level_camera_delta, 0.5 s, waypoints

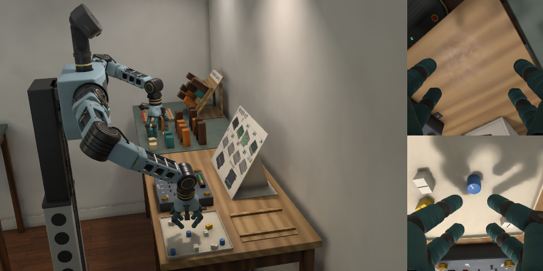R -94 846 1469, -2 94 35, -100 0 -7, 25, tips 18 -21 131, 19 21 131, -19 20 131, -19 -21 131. L -251 745 2148, 0 100 0, 44 0 90, 80, tips 19 48 131, 19 -48 131, -19 -47 131, -19 47 131. Base. Camera 902, -2 34 94, 100 4 0

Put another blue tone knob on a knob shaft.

R501527502499500500499t500499500i500499500m500500500r500500500 L500500500500500500501t500500500i500500500m500500500r500500500 B500500500
